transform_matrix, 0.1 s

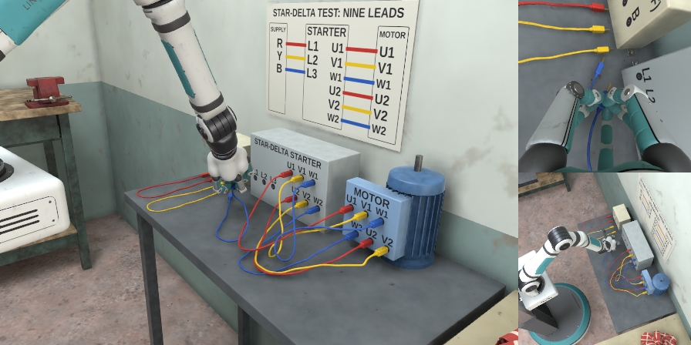R 668 81 72, 50 33 -80, 36 -92 -15, 7, tips 0 -12 140, 6 -3 137, 6 8 139, -4 13 141, -11 -9 141. Base. Camera -56 -674 493, 69 63 -35, 68 -74 0
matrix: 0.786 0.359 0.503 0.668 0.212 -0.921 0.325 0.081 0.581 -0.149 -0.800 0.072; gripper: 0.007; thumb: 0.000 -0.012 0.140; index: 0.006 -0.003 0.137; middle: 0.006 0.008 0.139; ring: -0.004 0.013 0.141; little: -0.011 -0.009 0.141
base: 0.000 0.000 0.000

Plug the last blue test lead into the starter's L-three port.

matrix: 0.791 0.215 0.573 0.675 0.079 -0.964 0.253 0.077 0.607 -0.155 -0.780 0.074; gripper: 0.000; thumb: 0.000 0.001 0.132; index: -0.009 0.003 0.125; middle: -0.006 -0.009 0.123; ring: 0.005 -0.010 0.123; little: 0.011 0.005 0.122
